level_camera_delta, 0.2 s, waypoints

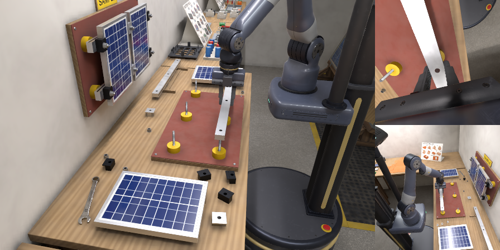R 146 495 984, 0 100 0, 98 0 -20, 30. Base. Camera 604, 0 52 86, 100 -1 0

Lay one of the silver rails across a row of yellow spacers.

R500520500500500500492 B500499500
